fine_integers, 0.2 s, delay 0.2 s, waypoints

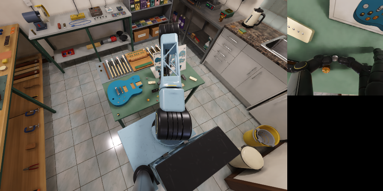R 585 -404 12, 0 -3 -100, 8 -100 3, 14, tips 0 -20 158, 30 117 163, 0 17 160, -30 116 164. Camera -2 172 1117, 43 -23 -87, -48 -88 0
58471,-40402,1184,31048,1280,55,1372,0,-1977,15760,3034,11654,16344,0,1725,15968,-3034,11638,16372

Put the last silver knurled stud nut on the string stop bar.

58532,-40322,2463,31024,1257,48,1149,0,-1951,15739,3034,11613,16370,0,1609,15922,-3034,11558,16390
